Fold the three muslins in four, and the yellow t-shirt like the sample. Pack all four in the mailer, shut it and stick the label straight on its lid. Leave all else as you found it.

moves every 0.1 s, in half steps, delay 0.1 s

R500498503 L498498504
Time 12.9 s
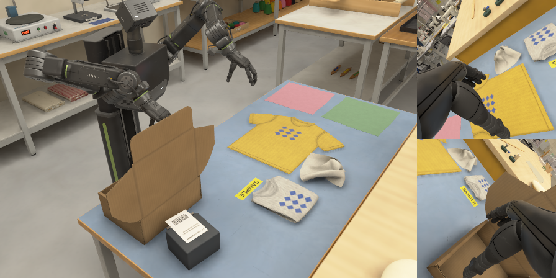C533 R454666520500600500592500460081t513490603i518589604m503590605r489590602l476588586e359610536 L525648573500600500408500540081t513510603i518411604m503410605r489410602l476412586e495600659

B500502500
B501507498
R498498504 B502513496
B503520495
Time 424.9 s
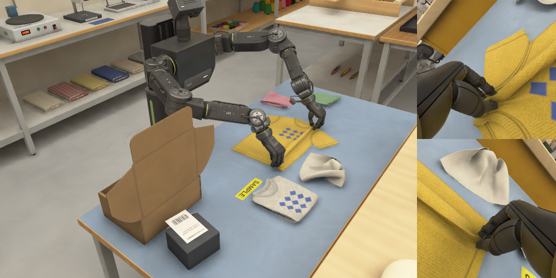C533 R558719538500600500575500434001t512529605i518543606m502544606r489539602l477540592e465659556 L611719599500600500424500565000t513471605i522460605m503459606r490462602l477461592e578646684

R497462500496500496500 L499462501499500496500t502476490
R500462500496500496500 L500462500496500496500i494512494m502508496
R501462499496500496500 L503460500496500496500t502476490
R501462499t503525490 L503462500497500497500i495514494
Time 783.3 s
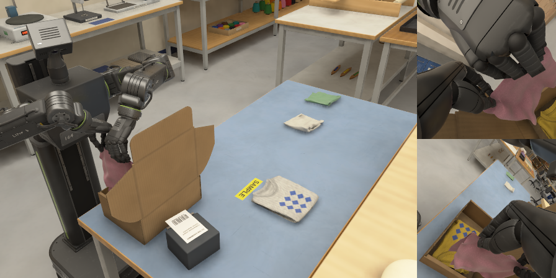C533 R414651475500600500566500575000t510532605i514542605m502542605r489538603l476540592e332630447 L431651460511599491566500575000t512466605i518453605m502456605r490460603l477459592e451624553

hold
hold
hold
L499500501
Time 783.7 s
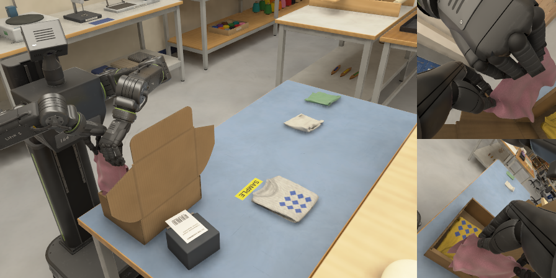C533 R413651473500600500566500575000t510532605i514542605m502542605r489538603l476540592e329629444 L430651458510599490566500575000t512466605i518453605m502456605r490460603l477459592e449624550

hold
hold
hold
hold
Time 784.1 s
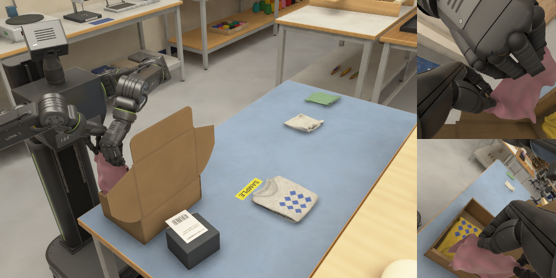C533 R412651472500600500566500575000t510532605i514542605m502542605r489538603l476540592e329630444 L429651457511599491566500575000t512466605i518453605m502456605r490460603l477459592e449624550

hold
hold
hold
hold
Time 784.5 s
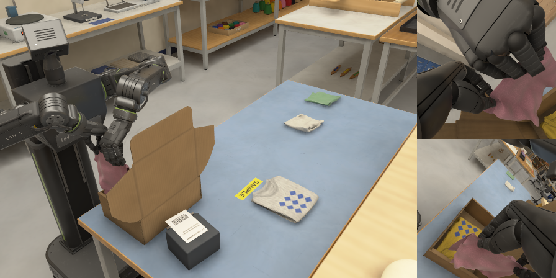C533 R413651472500600500566500575000t510532605i514542605m502542605r489538603l476540592e329630444 L430651458510599490566500575000t512466605i518453605m502456605r490460603l477459592e449624550

hold
hold
hold
hold
